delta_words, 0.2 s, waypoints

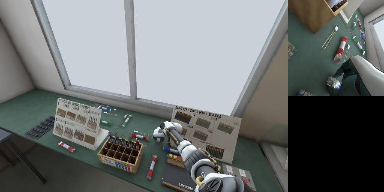R 109 777 621, 9 97 24, -94 0 35, 10, tips 15 29 125, 15 65 126, 6 44 70, -10 41 62, -21 40 56. Base. Head -40 32. Camera 1573, 0 53 85, 100 0 0

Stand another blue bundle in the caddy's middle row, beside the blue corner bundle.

R up 59 near 1 tipaway 0 close 10t500505499i500495499m500500500r500500500l501499501 B500500500 E501500
